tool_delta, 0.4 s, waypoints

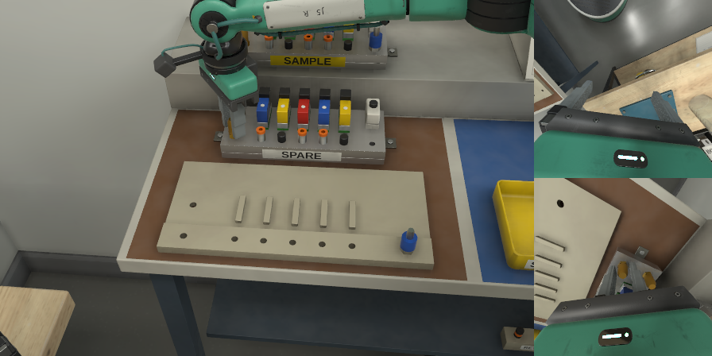R -84 594 701, 0 100 0, -50 0 87, 25. L -243 416 134, 0 100 0, -66 0 -75, 110. Base. Camera 636, -4 72 70, 100 5 0

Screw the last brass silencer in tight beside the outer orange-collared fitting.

R501500501500501396500 L500500500500500500500 B500500500
